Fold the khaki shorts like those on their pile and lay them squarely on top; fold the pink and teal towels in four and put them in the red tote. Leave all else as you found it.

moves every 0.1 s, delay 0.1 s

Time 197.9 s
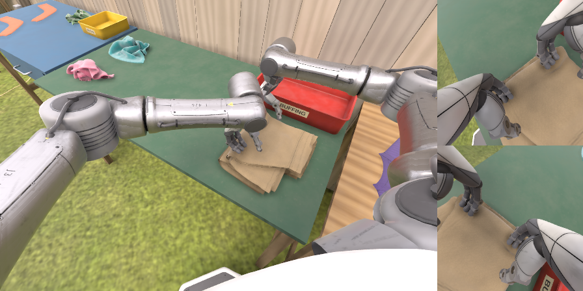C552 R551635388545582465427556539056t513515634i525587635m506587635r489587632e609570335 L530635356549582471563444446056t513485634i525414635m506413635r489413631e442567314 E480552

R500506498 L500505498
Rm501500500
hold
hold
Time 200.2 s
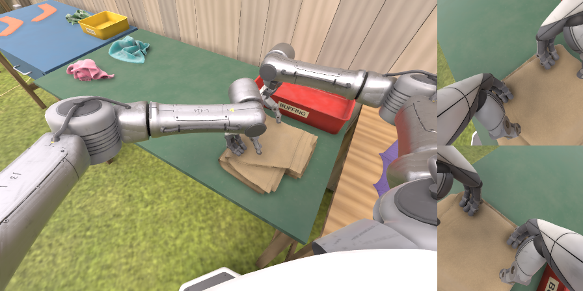C552 R551637388545582465427556539055t513515634i525586635m507587636r489587631e608570335 L530637356549582472563444446055t513485634i525414635m506413635r489413631e442568314 E480552

R499479499 L498479499
R498473500 L498473499
R497470501501501501500m501500499r500499500 L497472500501501501500
R496472500501502501500 L495475501501502501500
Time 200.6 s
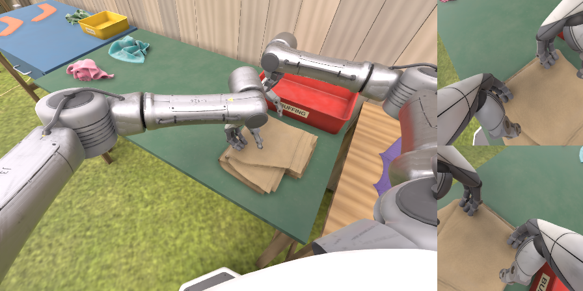C552 R550627388544583466427555539056t513515634i525587635m506587636r489588632e609566336 L529627356549583472563444446056t513485634i525414635m506413635r489413631e441563315 E480552

R495475500502503502500 L494478501502504502500
R494477500504504503500 L493481501503505503500
R495479499504504503500 L492483500504506503500
R494479499504504503500 L490483500504506503500
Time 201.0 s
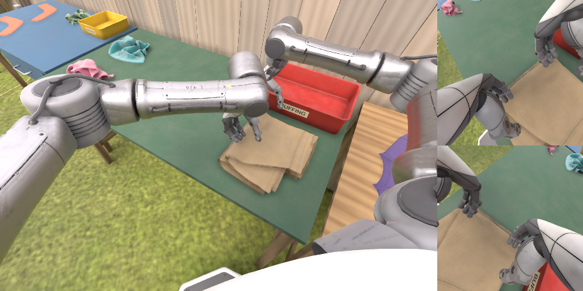C552 R548617389539586468427550546056t513515634i525587635m507587635r489587632e611562335 L526619357543586473561450438056t513485634i525414635m506413635r489413631e439557316 E480552

R492479498504504503500 L487484499504506503500e491484501
R491479498504504503500 L485484498504506503500e490485501
R491479497503504503500 L484484498504506503500
R490480496503504503500 L483485498504506503500
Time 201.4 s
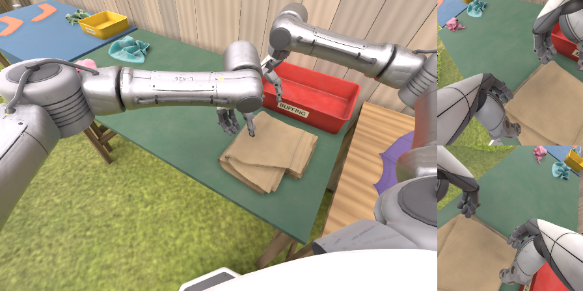C552 R544608389533590470428544553056t513515634i525587635m507587635r489587632e613559335 L519612357537589474557456430056t513485634i525414635m506413635r489413631e433551316 E480552

R489481496504504503500 L481486497504506503500
R489481495504504503500 L478486497504506504500
R488482494504504503500 L476487497504506504500
R487482494504504503500 L475487496503506503500
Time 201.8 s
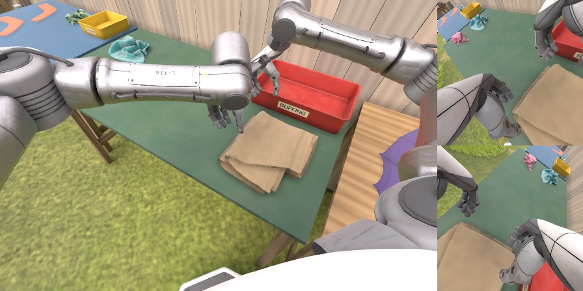C552 R539601387528593474429538560056t513515634i525587635m507587635r489587632e614556334 L510607357530593477553464423056t513485634i525414635m506413635r489413631e426547315 E480552

R486483494504504503500 L474488495503506503500
R485483493504504503500 L472488495504506503500
R484484492504504503500 L470489495504506503500e474488492
R483484492504504503500e498496502 L468489495503506503500
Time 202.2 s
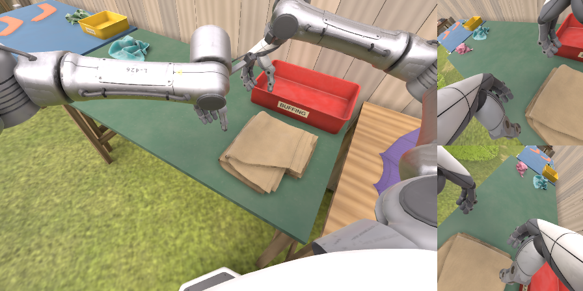C552 R533595385523595478431532565056t513515634i525587635m507587635r489587632e614555335 L500603356525595480548470418056t513485634i525414635m506413635r489413631e415542313 E480551

R483485492504504503500 L466490494503506504500
R482486491504504503500 L465490493504506504500
R481488490503504504500 L463492493504506503500
R480487490503504504500 L461491494504506503500
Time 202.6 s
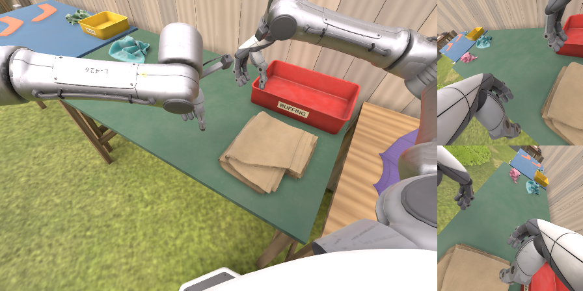C552 R525590382516597482435524572056t513515634i525587635m507587635r489587632e612554336 L483599354518597484541478411056t513485634i525414635m506413635r489413631e402538307 E480552

R479488489504504503500 L459492493503506503500
R479489489504504503500 L458493492503506504500
R478490488504504503500 L456493492504506504500
R477490488504504503500 L455493492504506503500
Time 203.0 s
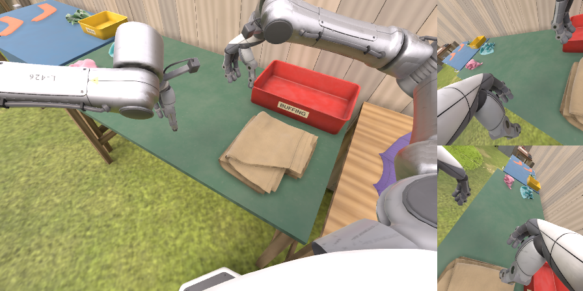C552 R517586379511598487438517576056t513515634i525587635m507587635r489587632e609554338 L467597352512598487534484407056t513485634i525414635m506413635r489413631e387536298 E480552

R476491488504504503500 L453494491504506503500
R475492487504504503500 L451495491504506503500e466496466
R475493486504504503500 L450496491504506503500e466493462
R474494486504504503500 L448496491503506504500e466496459
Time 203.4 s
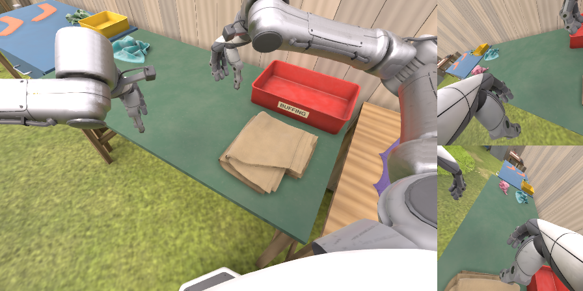C552 R505582374506600493442509581056t513515634i525587635m507587635r489587632e603556342 L444595349507600493525492404056t513485634i525414635m506413635r489413631e371534283 E480552

R474495486504503503500 L447497490503506504500e470499458
R473496486504503503500 L446497490504505503500e471499454
R475497487503504503500 L450498490504505502500e476499456
R478498488503503503500 L455498492503504502500
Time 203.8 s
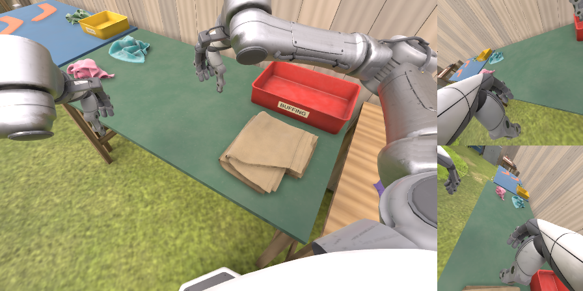C551 R494581369501600498447502585056t513515634i525587635m507587635r489587632e594558347 L422594346502600498518498402056t513485634i525414635m506413635r489413631e359533264 E480552

R483498491502502502500 L466499494502503502500
R489499493502502501500 L477499496502502502500
R495500496 L488499498
hold
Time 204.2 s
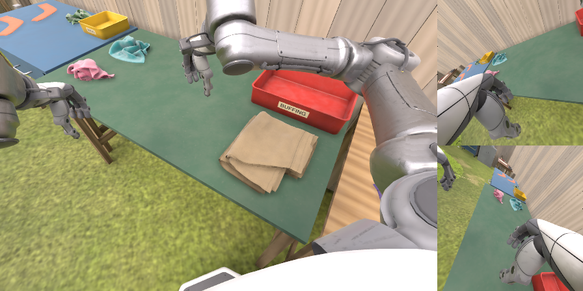C551 R490581367500600500449500586056t513515634i525587635m507587635r489587632e588560349 L413594345500600500515500401056t513485634i525414635m506413635r489413631e355533255 E480552

L501499499
hold
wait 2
R501499500 L501499499
R502500500 L502499500
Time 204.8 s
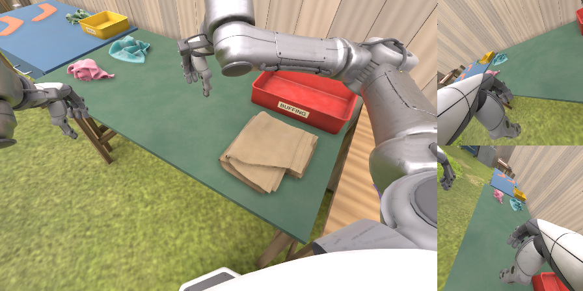C551 R490581367500600500448500586056t513515634i525587635m507587635r489587632e588560349 L413594344500600500515500401056t513485634i525414635m506413635r489413631e355533254 E480552

hold
hold
hold
L500499499500501500500
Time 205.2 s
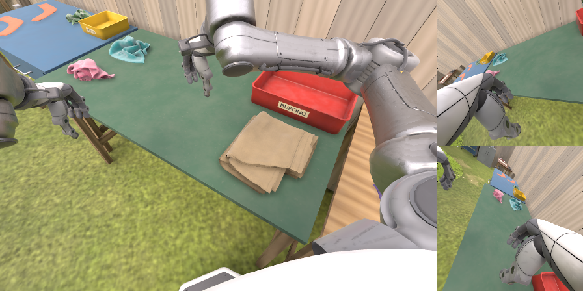C551 R490581367500600500448500586056t513515634i525587635m507587635r489587632e588560349 L413594345500600500515500401056t513485634i525414635m506413635r489413631e355533255 E480552

B501502499
L501499499500500500500 B503505497
B505509495
L499500499 B507513493
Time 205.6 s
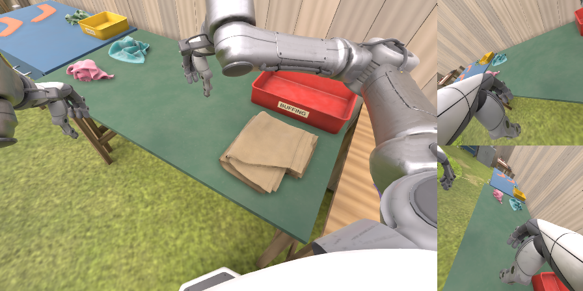C551 R490581368500600500448500586056t513515634i525587635m507587635r489587632e588560349 L413594345500600500515500401056t513485634i525414635m506413635r489413631e355533255 E480552

B509517492
B511521490
B513525487
B515528485
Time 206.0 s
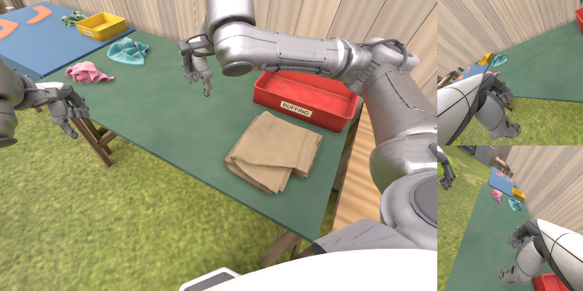C551 R490581368500600500448500586056t513515634i525587635m507587635r489587632e588560349 L413594345500600500515500401056t513485634i525414635m506413635r489413631e354533255 E480552

B517531484
B519535482
B521538480
B522541478
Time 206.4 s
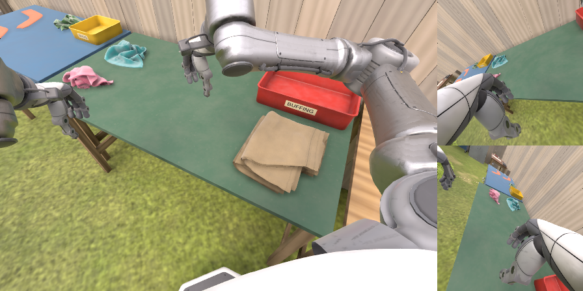C551 R490581368500600500448500586056t513515634i525587635m507587635r489587632e588560349 L413594345500600500515500401056t513485634i525414635m506413635r489413631e354533255 E480552

B524544477
B526548475
B527550474
R499499499 B528552473
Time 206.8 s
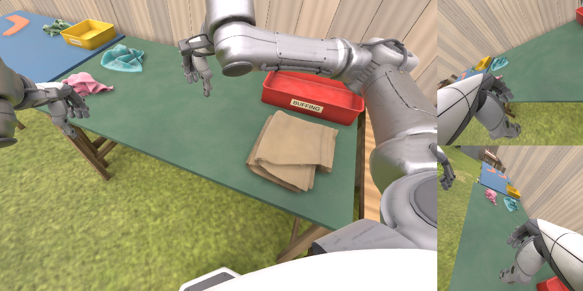C551 R490581368500600500448500586056t513515634i525587635m507587635r489587632e588560349 L413594345500600500515500401056t513485634i525414635m506413635r489413631e355533255 E480552

B530555472
B532557470
B533559469
B534561468
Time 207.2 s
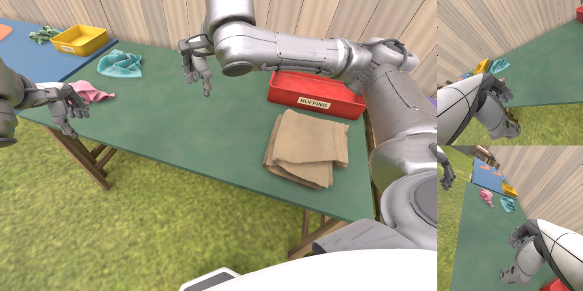C551 R490581368500600500448500586056t513515634i525587635m507587635r489587632e590560350 L413594345500600500515500401056t513485634i525414635m506413635r489413631e358533253 E480552

B535562467
B536564466
B536565466
B537566466
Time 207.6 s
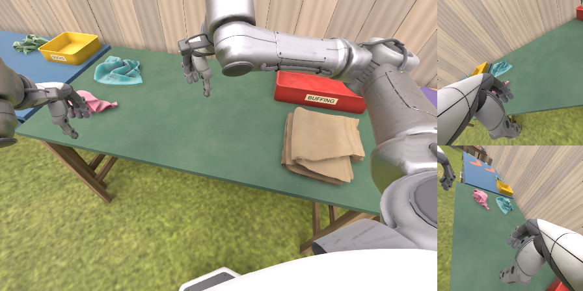C551 R490581367500600500448500586056t513515634i525587635m507587635r489587632e590560350 L413594345500600500515500401056t513485634i525414635m506413635r489413631e358533252 E480552

B537567465
B538568464
B538568464
B538568465
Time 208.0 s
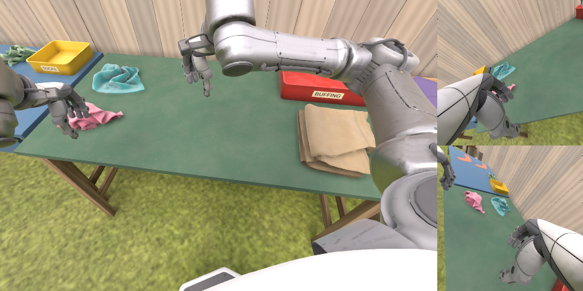C551 R490581368500600500448500586056t513515634i525587635m507587635r489587632e588560349 L413594345500600500515500401056t513485634i525414635m506413635r489413631e355533255 E480552

B538568465
B538567464
B538567464
B537566465
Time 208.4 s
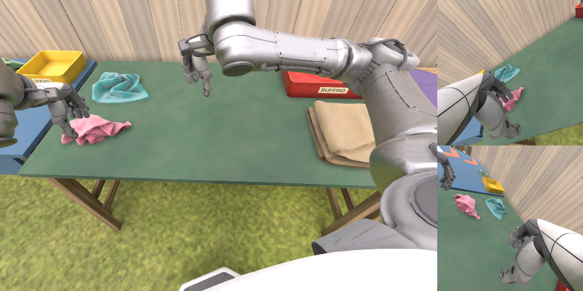C551 R490581367500600500448500586056t513515634i525587635m507587635r489587632e588560349 L413594345500600500515500401056t513485634i525414635m506413635r489413631e355533255 E480552

B536565466
B536564467
B535563467
B534561468
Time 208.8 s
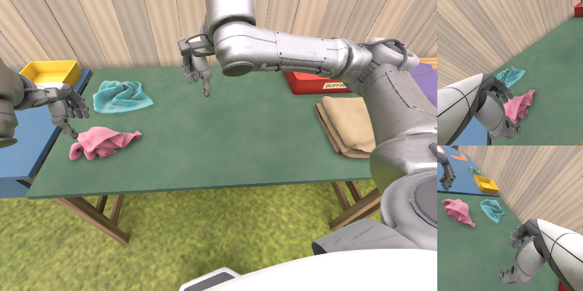C551 R490581367500600500448500586056t513515634i525587635m507587635r489587632e588560349 L413594345500600500515500401056t513485634i525414635m506413635r489413631e355533255 E480552

B533560468
B532558470
B531556471
B530553472
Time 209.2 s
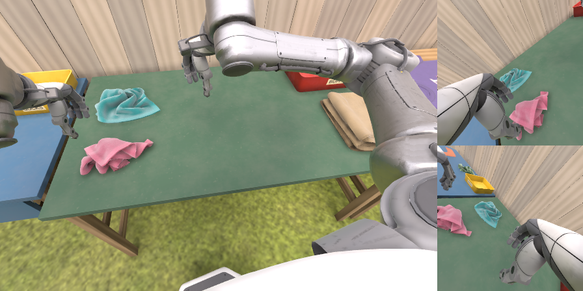C551 R490581367500600500448500586056t513515634i525587635m507587635r489587632e590560350 L413594345500600500515500401056t513485634i525414635m506413635r489413631e358533253 E480552

B528551473
B526548475
B525545477
B523542478
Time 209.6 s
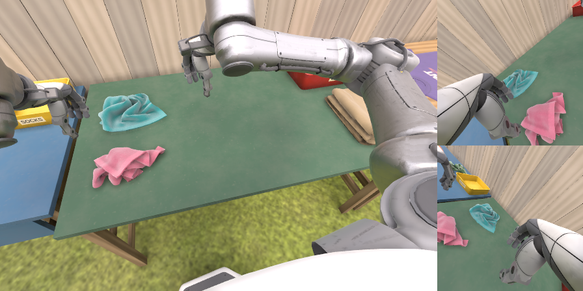C551 R490581367500600500448500586056t513515634i525587635m507587635r489587632e590560350 L413594345500600500515500401056t513485634i525414635m506413635r489413631e357533253 E480552

B521540479
B519536481
B518533483
B516529485
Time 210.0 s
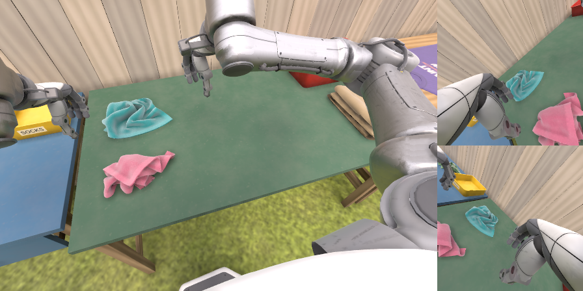C551 R490581367500600500448500586056t513515634i525587635m507587635r489587632e589560349 L413594345500600500515500401056t513485634i525414635m506413635r489413631e355533255 E480552

B514526486
B512522488
B510518490
B508514493
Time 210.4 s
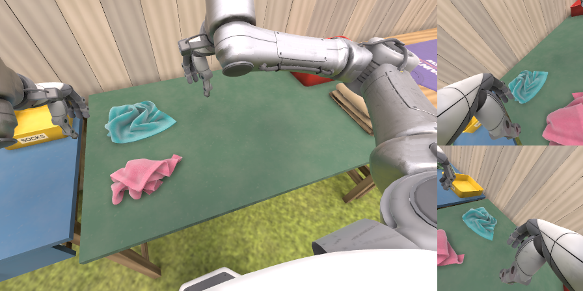C552 R490581367500600500448500586056t513515634i525587635m507587635r489587632e589560349 L414594345500600500515500401056t513485634i525414635m506413635r489413631e355533255 E480552

B505511495
B503507497
hold
hold
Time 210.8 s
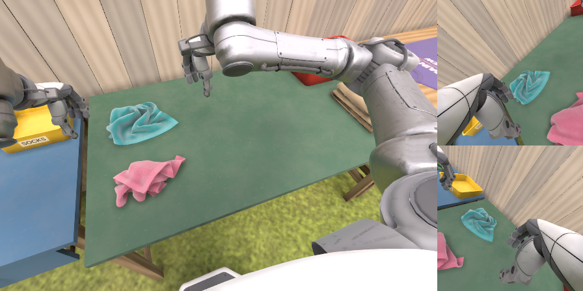C551 R490581367500600500448500586056t513515634i525587635m507587635r489587632e589560349 L414594345500600500515500401056t513485634i525414635m506413635r489413631e355533255 E480552

hold
hold
hold
hold
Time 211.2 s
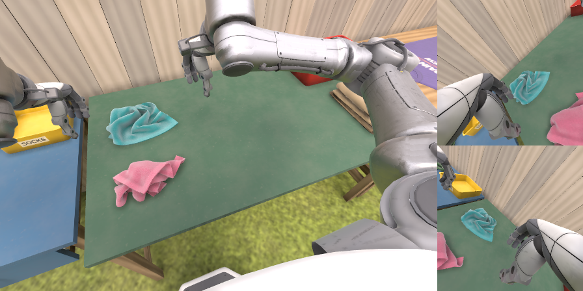C551 R490581367500600500448500586056t513515634i525587635m507587635r489587632e588560349 L413594345500600500515500401056t513485634i525414635m506413635r489413631e355533255 E480552

E507500
E529500
E560500
E585500
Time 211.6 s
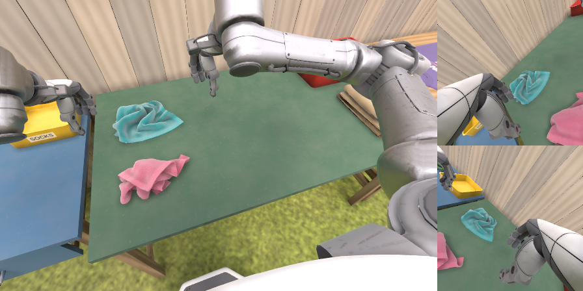C552 R509581368500600500461500592056t513515634i525587635m507587635r489587632e604560336 L430594356500600500501500400056t513485634i525414635m506413635r489413631e359533275 E488552

E591500
E574500
hold
hold
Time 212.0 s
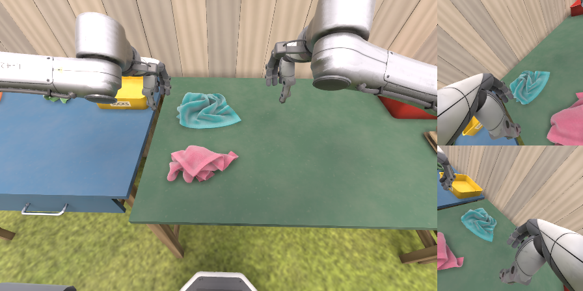C552 R547581360500600500488500599056t513515634i525587635m507587635r489587632e629560303 L468594371500600500473500404056t513485634i525414635m506413635r489413631e377533314 E504552

hold
hold
hold
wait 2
B497498500
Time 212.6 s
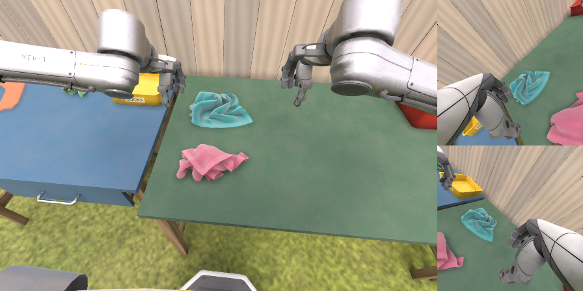C552 R550581359500600500491500600056t513515634i525587635m507587635r489587632e630560300 L471594372500600500470500405056t513485634i525414635m506413635r489413631e379533317 E506552

B489493500
B477486500
B464479501
B455473501
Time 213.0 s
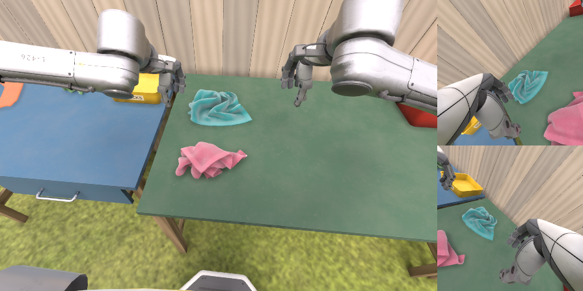C552 R550581358500600500491500600056t513515634i525587635m507587635r489587632e633559295 L471594371500600499470499405056t513485634i525414635m506413635r489413631e381533312 E506551

B450470501
B449470501
B452472501
B460476501
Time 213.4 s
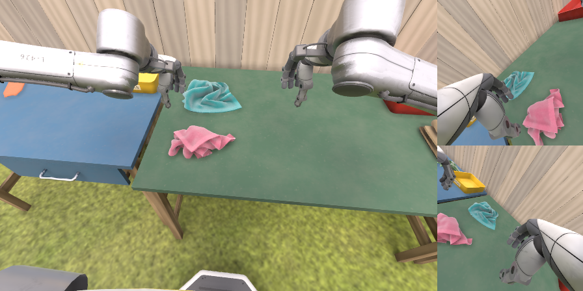C551 R550581359500600500491500600056t513515634i525587635m507587635r489587632e631560298 L471593372500600500470500405056t513485634i525414635m506413635r489413631e380533315 E506552

B470482500
B483489500
hold
hold
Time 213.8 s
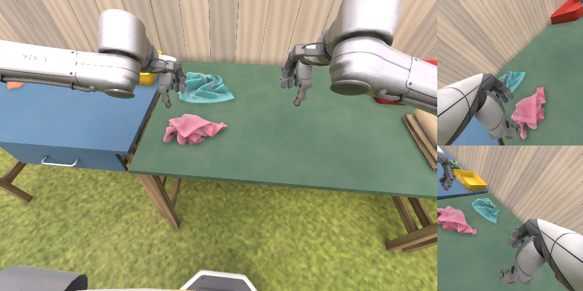C551 R550581360500600501491499600056t513515634i525587635m507587635r489587632e630560302 L471593373500600500470500405056t513485634i525414635m506413635r489413631e379534318 E506552

hold
hold
hold
hold
